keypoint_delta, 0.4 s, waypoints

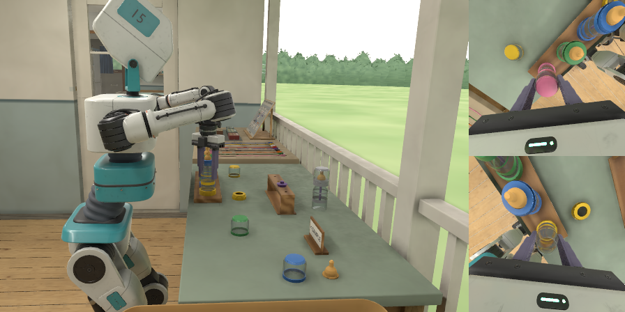R -97 395 1439, 0 100 0, 84 0 -55, 53. L -121 341 1736, 0 100 0, -54 0 -84, 57. Base. Camera 493, 0 21 98, 100 -2 0

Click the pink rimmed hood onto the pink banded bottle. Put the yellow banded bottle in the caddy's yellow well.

R500499500509500494492500505 L500490500505500509494501492 B500500500
